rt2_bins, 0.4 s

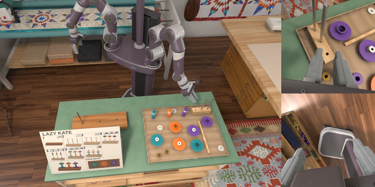R 204 -417 1031, 0 0 -100, -93 -38 0, 94. L 167 575 985, 1 70 -72, 100 0 1, 23. Base. Camera 993 588 2021, -53 -28 -80, -50 87 2

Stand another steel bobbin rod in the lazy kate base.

0 128 128 128 128 128 128 0 116 138 127 128 128 134 193 128 128 128
